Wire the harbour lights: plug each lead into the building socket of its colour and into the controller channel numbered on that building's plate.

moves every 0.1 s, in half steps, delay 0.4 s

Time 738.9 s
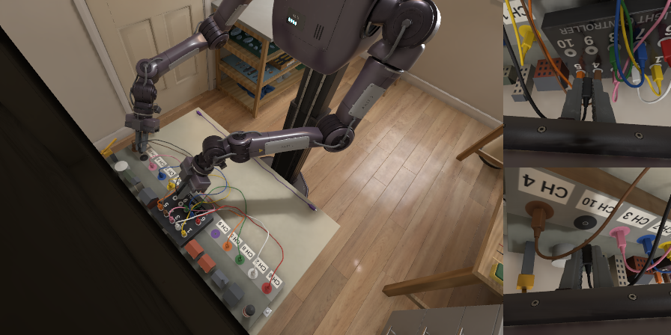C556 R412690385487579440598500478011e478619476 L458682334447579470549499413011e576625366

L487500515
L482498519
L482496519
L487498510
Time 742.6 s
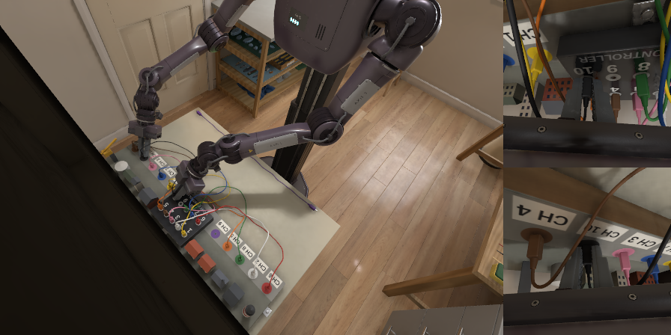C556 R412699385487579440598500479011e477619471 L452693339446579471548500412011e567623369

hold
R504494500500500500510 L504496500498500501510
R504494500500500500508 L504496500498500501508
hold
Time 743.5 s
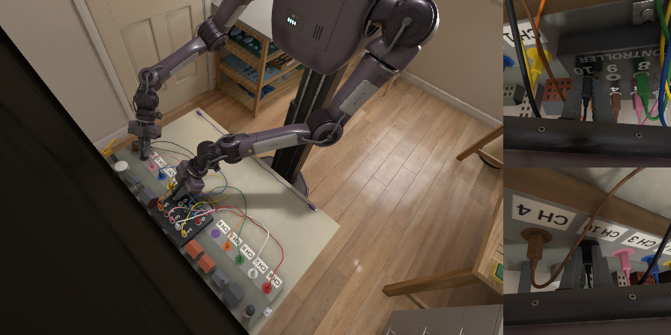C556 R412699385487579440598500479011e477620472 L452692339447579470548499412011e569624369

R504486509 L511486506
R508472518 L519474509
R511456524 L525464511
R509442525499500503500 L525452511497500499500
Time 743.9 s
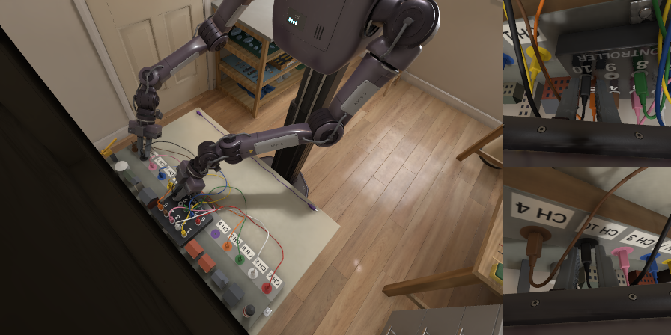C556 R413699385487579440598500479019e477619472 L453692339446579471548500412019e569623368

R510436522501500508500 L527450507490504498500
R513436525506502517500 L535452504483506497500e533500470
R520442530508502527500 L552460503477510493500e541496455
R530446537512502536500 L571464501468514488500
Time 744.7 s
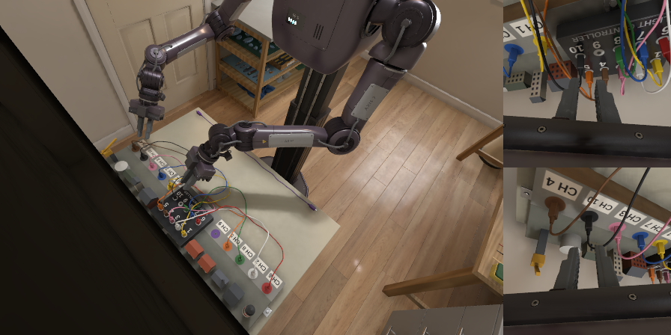C556 R416679394476579443597513478019e484618491 L463676342447577464543488411019e583626362

R553498568534492537500 L628500501468526468500
R551500569540490530500 L628502501475526463500
R552500571545490521500 L626500502482526460500
R553500573547488512500 L629498503489524457500
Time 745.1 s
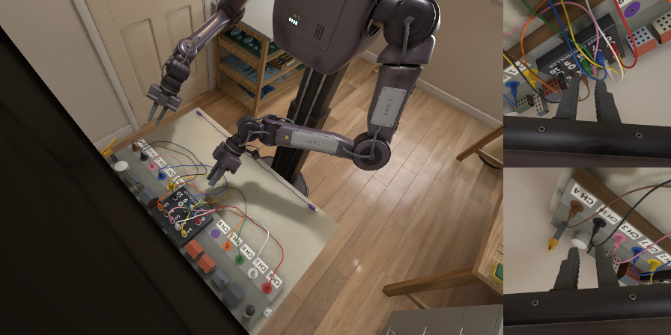C556 R425671407451574454586548484019e492611510 L487671343450571451525457413019e597618344

R552500571549488502500 L630498505495520454500
R552500571551490497500 L628498506498516452500
R551504569551490492500 L627504504502514451500
R550510567551490490500 L626512507506510449500
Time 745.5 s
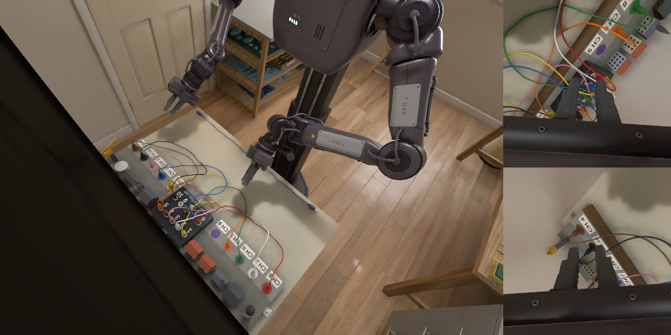C556 R437671422437572471574567507019e490600520 L515671344458573447493439421019e605604329

R549524566552492488500 L623524506506508449500
R545542565552494488500 L616540505506506449500
R541556556552494490500 L603556504506504449500
R531564545551494492500 L583564504504504450500
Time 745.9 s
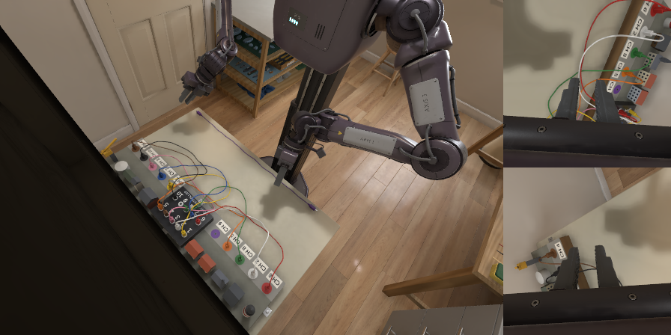C556 R449671437441580494573557538019e481592520 L543671345480584450461446425019e620595326

R525568531550494495500 L559568504501502449500
R516568517548492498500 L534570502499502450500
R508564507540492502500 L516564502496502458500
R503558503533494505500 L507558501496502467500
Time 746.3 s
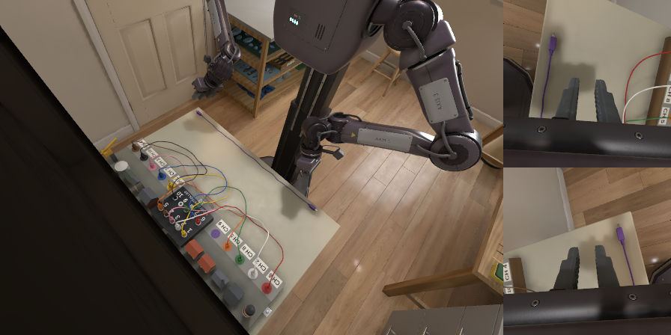C556 R459680451447582523574531559019e471591513 L569680346512588455441470425019e633598335

R503544501522494505500 L503546503496502477500
R503528501512496503500 L502528504499502487500
R503516501 L501514502
hold
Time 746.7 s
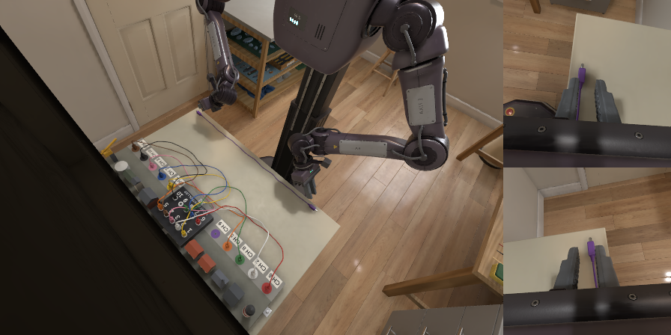C556 R462695456446569548571507570019e472605500 L578695346542578454432493427019e625610342

R503500501500500500500
hold
hold
hold
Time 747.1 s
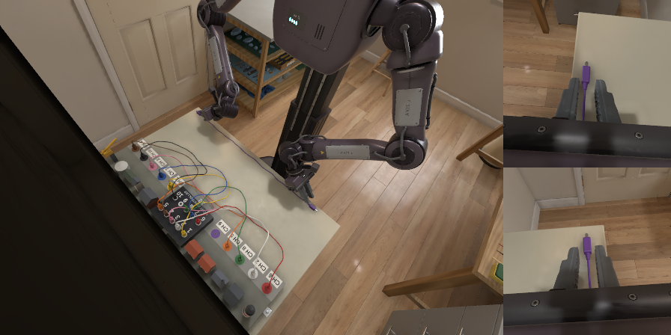C556 R462702456443562554568500573019e474611493 L578702346551572452431500428019e619616347

hold
R501500502 L501500502
L499500503
hold
hold
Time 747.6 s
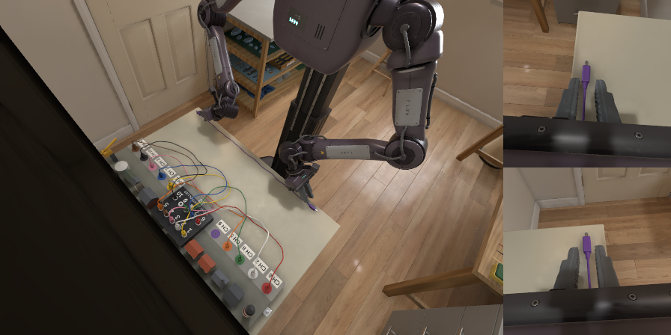C556 R462702456443562554568500573019e474611493 L578703346550572452431500428019e619616347

L503500501
hold
R499500503 L504500500
R497502503 L505502498
R493508510 L510508493497500499500
R487514515 L516514486
R482518519 L520518482
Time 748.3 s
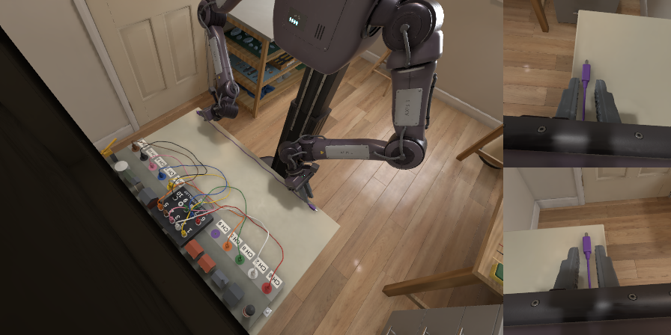C556 R462702456443562554568500573019e474611493 L578703347550572452431500428019e619616347

R480522520 L522522481500498500500
R485522516 L518522487
R492520510 L512520492
R498516505 L507516497
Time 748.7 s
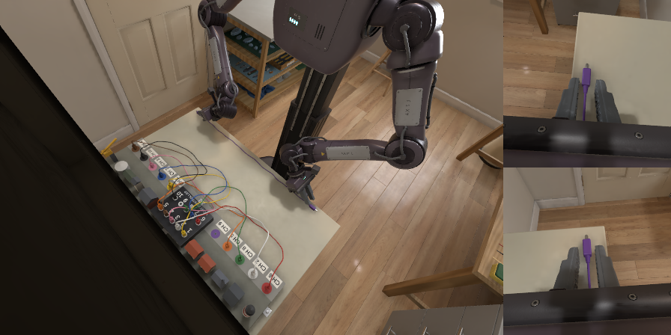C556 R460704458443562554569500573019e475611493 L580705345551571452431500428019e620616347

R501508502 L504510498
R500504500 L500504500
hold
R500504500499500498481 L500504500500500500481
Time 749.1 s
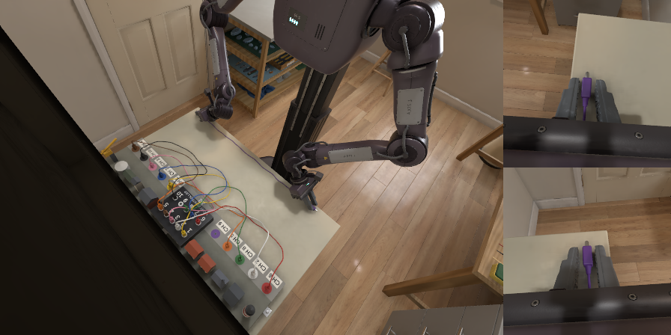C556 R457709461443562554569500573019e476612494 L583710342551571452432500427019e622617350

hold
hold
hold
hold
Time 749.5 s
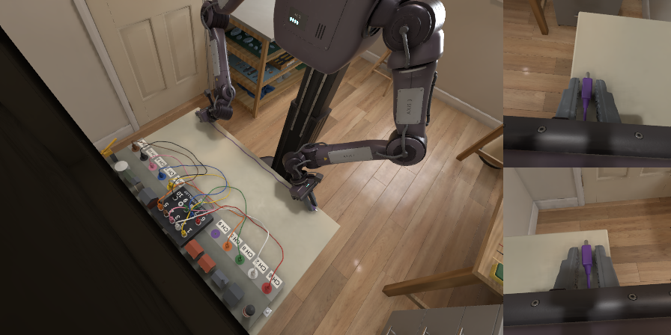C556 R457710461443561554569500573019e477613493 L584710341551571452432500427019e622617351

hold
hold
hold
R503498503 L503500501
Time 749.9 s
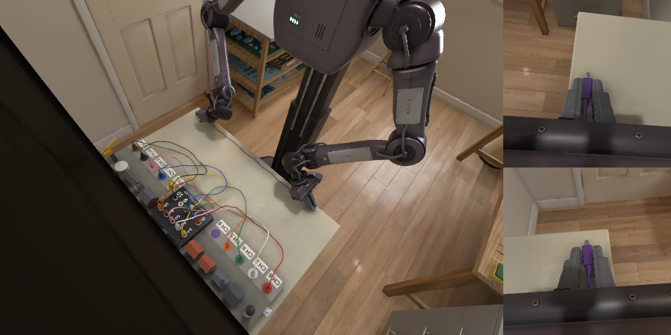C556 R456710461443562554569500573011e477613493 L583710341552571452432500427011e622618351

R505490502 L501490502501502502500
R509466496497500499500 L498466505502500504500
R516442486494502496500 L495442509505498506500
R526422475488508488500e493474534 L488422512508496514500e526466471
R534408463482512484500e503476540 L480408514510494522500
R536402444471512485500e512480541 L466404511510490531500
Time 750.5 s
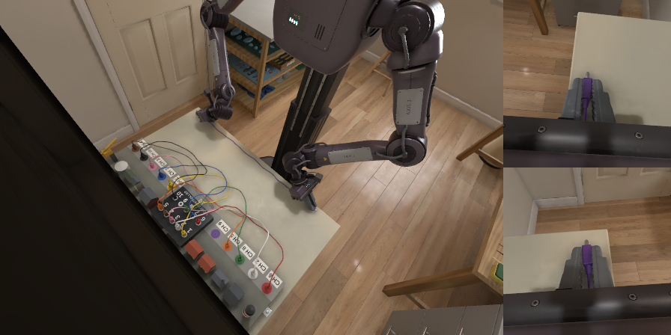C556 R457709461443562554569500573011e476612494 L583710341551571452431500427011e622617350

R532402424460512485500e514488531 L452404506507488539500
R523410404452512491500 L436410494498488545500
R514424390450512501500 L424424482492488545500
R506448377449512508500 L411446472488486547500
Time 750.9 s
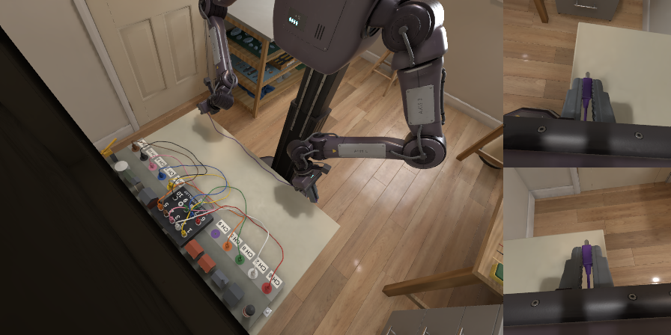C556 R462693455451572550572501569011e475607502 L580693343544579458434497425011e629609343

R499470371448512512500 L406470468486486546500
R496486370449512514500 L404486467483486545500
R499496371450512516500 L403494465483484545500
R501500370448512517500 L404500467483484545500
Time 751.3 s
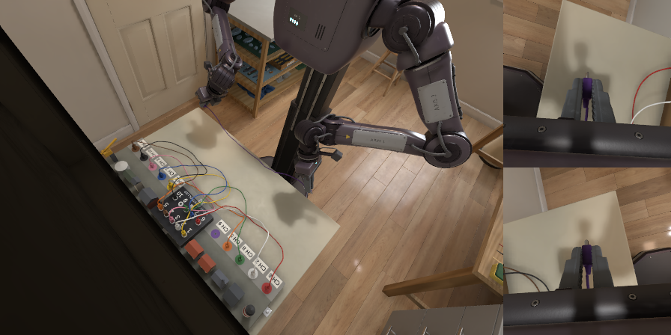C556 R467674435460588526578518559011e477606505 L566674342520590461445477420011e634602340

R498500369448514517500 L404500467485484544500
R498500369450516511500 L406498466489484544500e461540524
R498500369451518509500 L405500468493482547500e470552546
R501500372451522504500 L407500469497482547500e482550557
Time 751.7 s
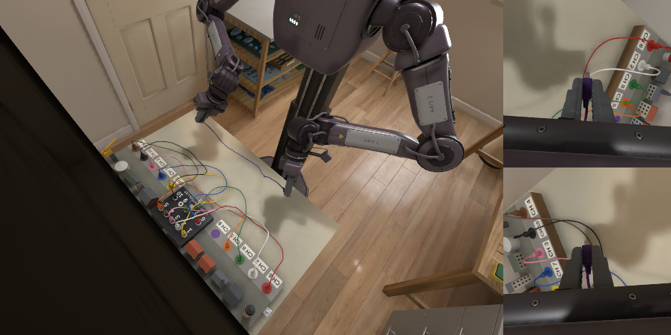C556 R466670406451587497580546539011e471609492 L545670334494587451467452419011e628605338

R500498373451522498500 L406498468505486546500e489548562
R495500377455522487500 L409502464517490543500e492546569
R488502387459522477500 L415504462525492541500
R481510403465518467500 L426516463532498536500
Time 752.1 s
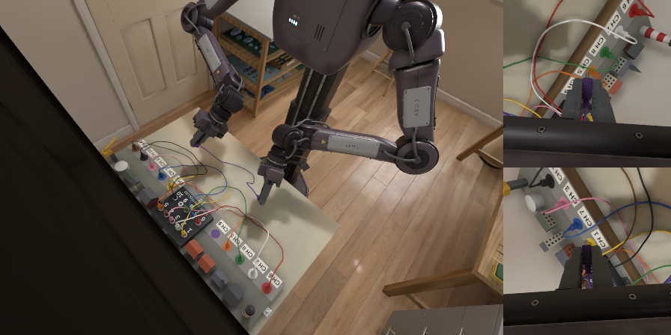C556 R465670376441576472577563508011e463608469 L523670326473576441497438421011e619612341

R476520423470514459500 L438530464538504531500
R477530449475512454500 L458544471540506526500
R480536470479510454500 L474552481541508523500
R488540488485506461500 L488554492535510519500
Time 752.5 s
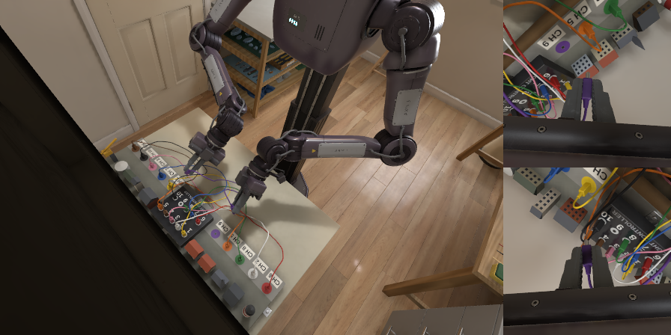C556 R464670348441569458580553473011e474617455 L502670317455570445524451416011e615622355

R496538500489502470500 L499552498528508514500
R500532504493502479500 L503546501519504507500
R501526506497502488500 L502538504508502503500
R500516504498500496500 L502524504503502501500
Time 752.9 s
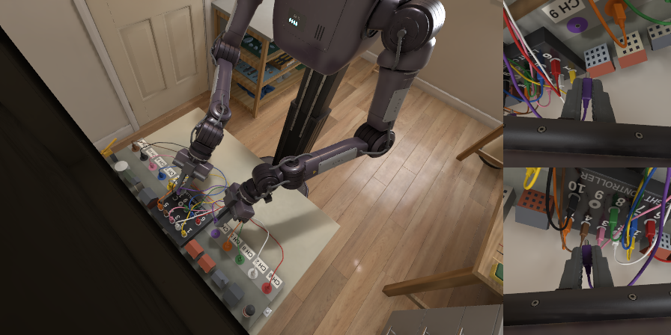C556 R459675334460576449588518457011e492626452 L490679310438572468529483406011e606628365

L503512503
R500502504
R502500504
hold
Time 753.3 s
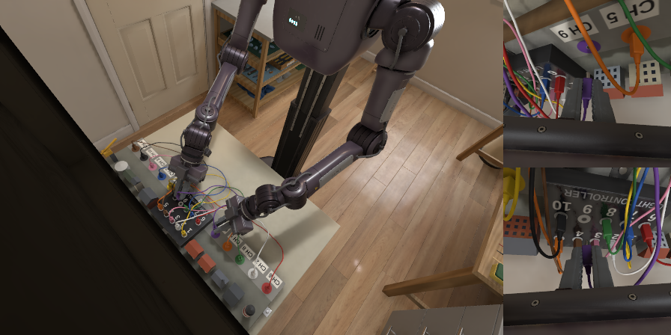C556 R458682333472579445589500455011e498627451 L490689310432571481525499403011e602628364

hold
hold
hold
R499498503
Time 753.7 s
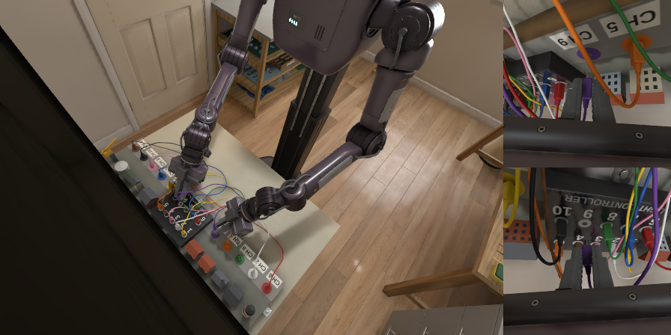C556 R458683334472579445589500455011e498628451 L490691310432571482525500403011e602628364

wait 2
R499502503 L501502502
R499506503 L501506502
R499512503 L499510503
R499516503 L499516503
R501520502 L501522502
R501520502 L501520502
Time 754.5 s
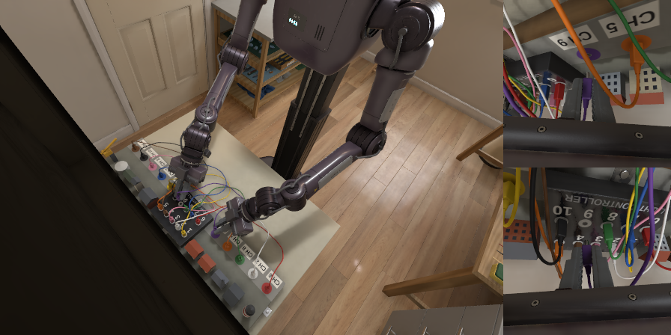C556 R458684334472579445589500455011e498627451 L490691310432571482525500403011e602628364

R501514502 L501514502
R502510504 L501508502
R502508504 L501508502
R502510505501500497500 L503512503
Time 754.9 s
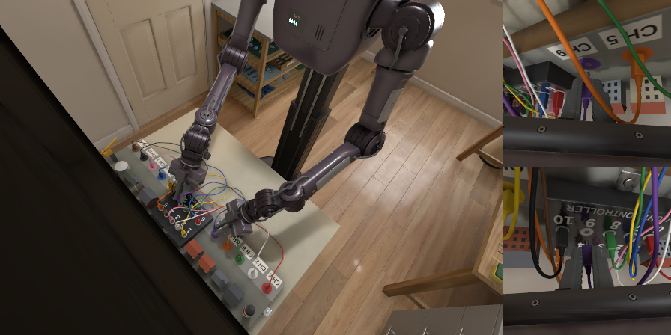C556 R458688334472579445589500455011e498627450 L490695310432571482525500403011e600628364

R503520507503500497500 L506522504502500495500
R505530511507500497500 L511532504503500492500
R507540515509500496500 L515538504502498490500
R508544518511500495500 L518546505503498488500
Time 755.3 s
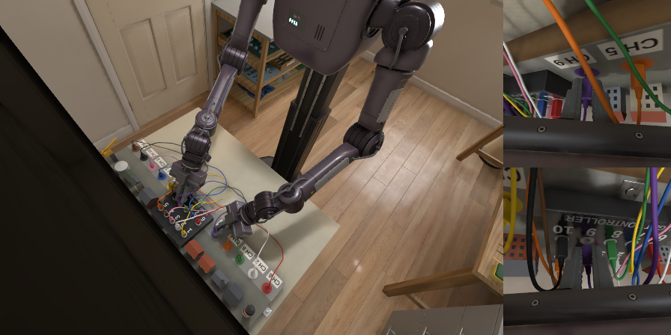C556 R458690334472578445589500455011e498627449 L490698310431570482525500403011e599628364

R509544520513500494500 L520544506
R510548522 L522550505504500485500
hold
R508550523515500493500
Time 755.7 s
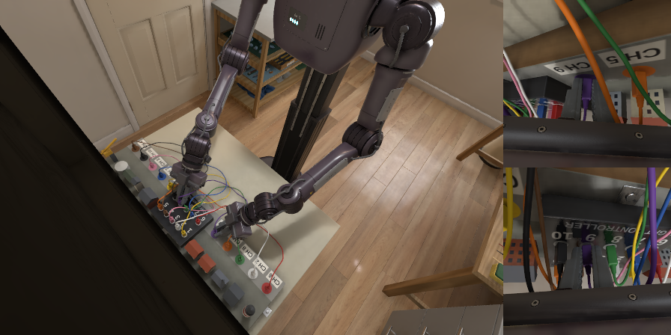C556 R458693334473578444589499455011e498627448 L490700310431570482525500403011e598628363

hold
hold
R509544520513500494500 L520544506
R507536516511500495500 L518538505503500488500
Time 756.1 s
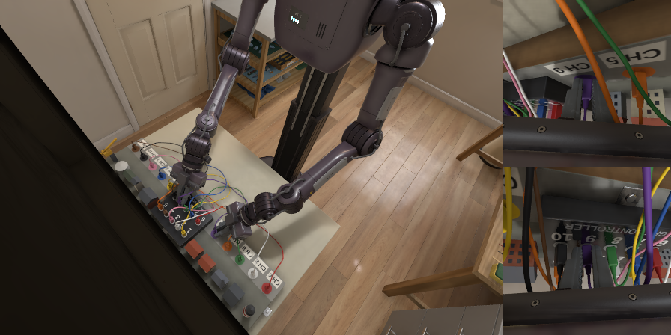C556 R458693334472578444589499455011e498626447 L490700310431570482525500403011e597627363

R506522513509500496500 L512524503503500492500
R503508507505500498500 L507510501502500495500
R502500505502500499500 L503502501501498497500
R502496504 L503498501499498498500
R502494504 L503496501
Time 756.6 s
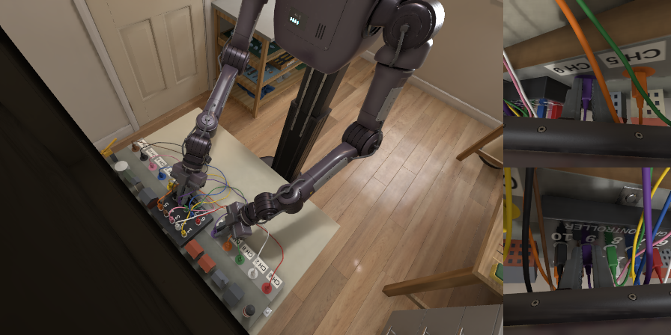C556 R458693334472578444589499455011e498627448 L490700310431570482525500403011e598628363

hold
hold
R502494504498500501510 L503496501498500501510
R502494504498500501508 L503496501498500501508
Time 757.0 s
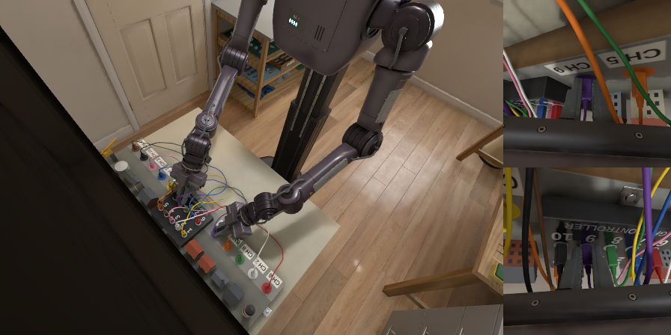C556 R458693334473579445589499455011e498627449 L490700310432571482525500403011e599628364

hold
hold
L502498504500500500500
hold
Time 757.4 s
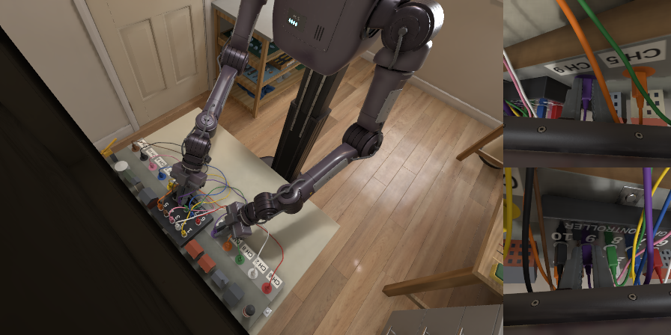C556 R458693334473579445589499455011e499627449 L490700310432571482525500403011e599628364

R501498502 L501498502
R502494504 L503496503
R505486511 L511488506
R508474518 L519474509
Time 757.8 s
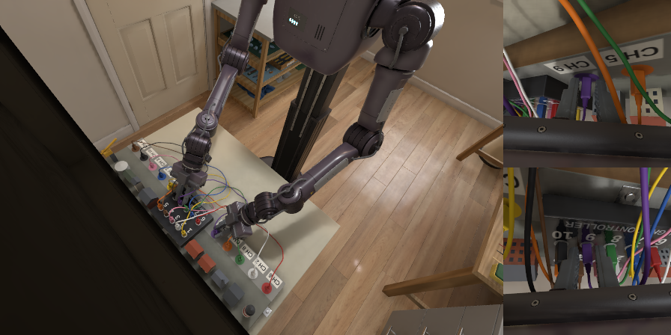C556 R458692334472579445589499455019e499627449 L490699310431571482525500403019e599628364

R510464522 L524458509
R511454524 L526444508
R508450523 L523434507
R505450522 L522432505
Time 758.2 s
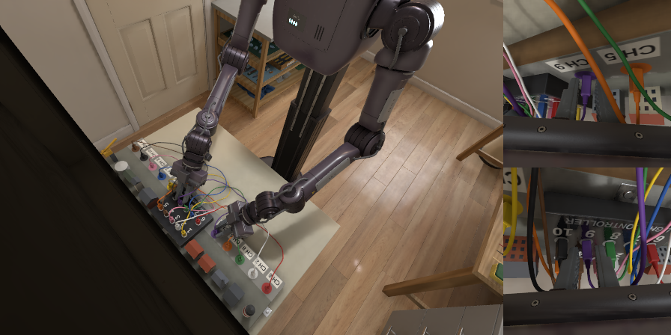C556 R459690335472579445589499455019e499628450 L492698310432571482525500403019e600628364

R505454526 L527434506
R505456535 L534434507
R505460546500500500540 L544440509500500500540
R507464554500500500540 L551450510500500500540
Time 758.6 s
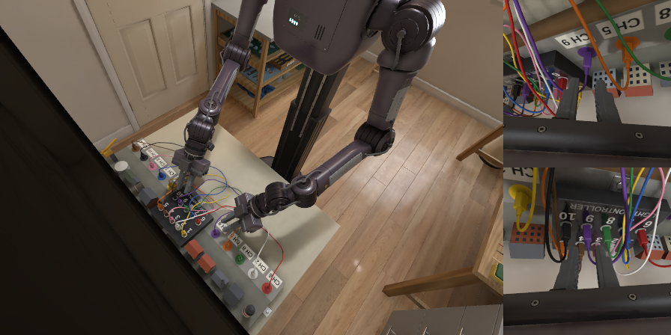C556 R461679340472579445589500455019e500629457 L497685312432571482525500403019e609628366

R506472557500500500540 L555464510500500500540
R506480557500500500540 L555476510500500500540
R506484557500500500540 L552482509500502500536
R505486555500500500540 L552484509
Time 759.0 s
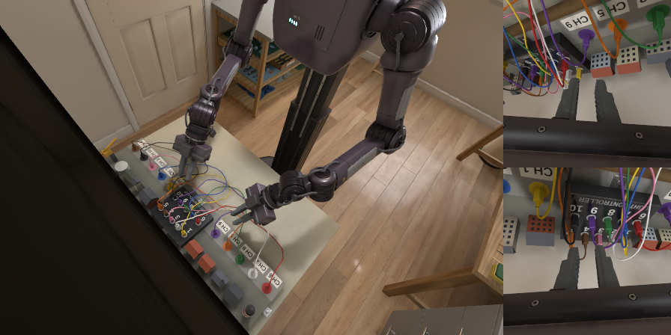C556 R462670348472579445589499455019e502630464 L506671313432571482525500403019e617626367

R504488549500500500527 L545488508
R504490538 L536492506
R503494525 L525494506
R499496513 L512496503
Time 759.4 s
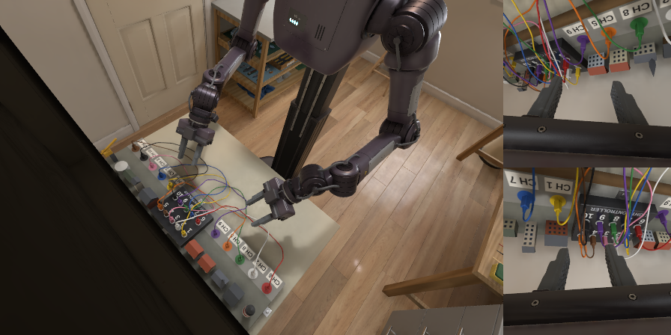C556 R463665360472579445589499455050e506630475 L518666315432571482525499403062e627623370

R501498506 L505498502
hold
hold
hold
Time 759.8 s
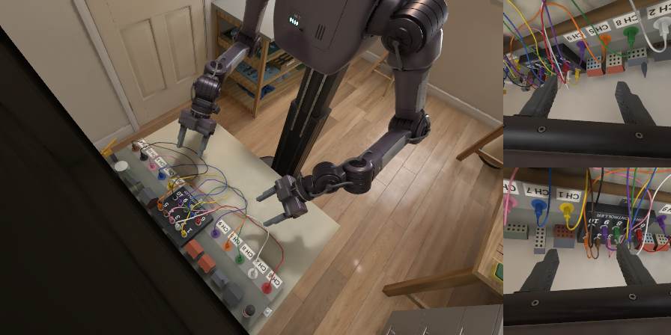C556 R464664367472579445589500455070e510629482 L525664316432571482525500403070e634620372

hold
hold
L499498503
hold
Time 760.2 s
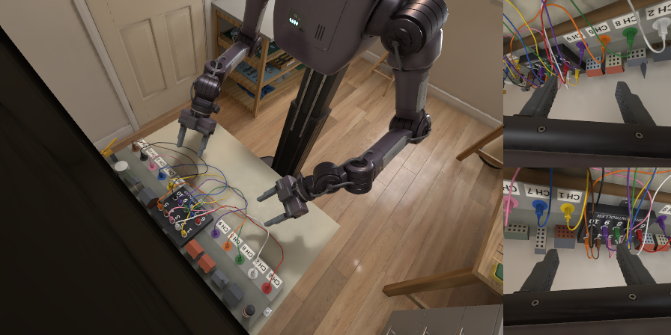C556 R464664368472579445589500455070e510629482 L525664316432571482525500403070e634620372

hold
hold
hold
hold
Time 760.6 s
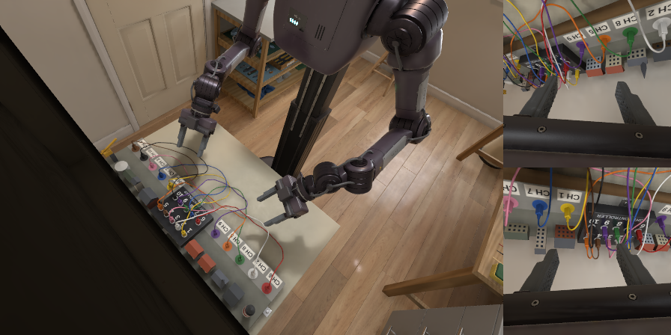C556 R464664368472579445589500455070e510629482 L525664316432571482525500403070e634620372

hold
hold
hold
hold
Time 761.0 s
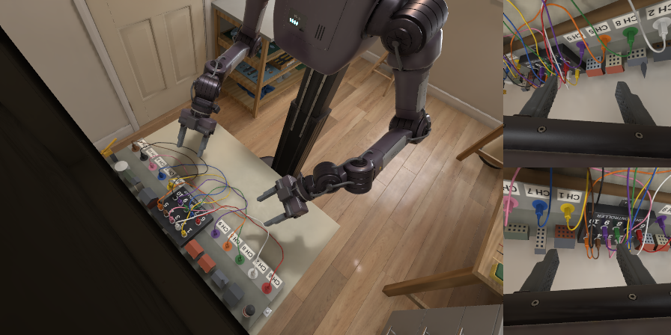C556 R464664368472579445589500455070e510629482 L525664316432571482525500403070e634620372

done
